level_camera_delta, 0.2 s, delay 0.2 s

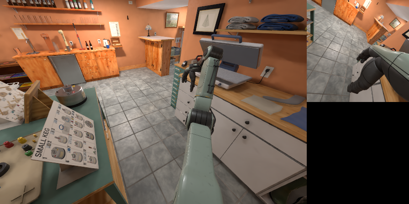R 247 340 686, -1 100 4, -20 -4 98, 95, tips 20 -1 149, 30 113 150, 8 113 150, -13 48 80. Base. Head 57 36. Camera 652, 0 59 81, 100 0 0

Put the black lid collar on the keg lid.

R498500500500500500499i500500500m500500500r500500500 B453498547 E500500
